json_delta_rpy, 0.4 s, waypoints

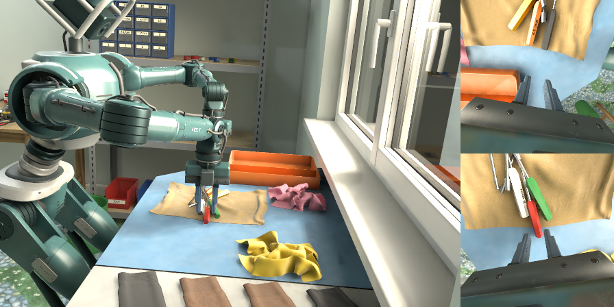R 425 -153 782, 0 1 -100, 100 9 0, 28. L 402 147 830, 1 0 -100, -99 17 -1, 27. Base. Camera 541 -1229 1242, -6 96 -28, 100 7 6

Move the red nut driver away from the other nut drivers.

{"right": {"position": {"x": 0.1, "y": 0.1, "z": -24.6}}, "left": {"position": {"x": 0.0, "y": -0.1, "z": 0.0}}, "base": {"forward": -0.2, "left": 0.1, "turn_left": 0.0}}
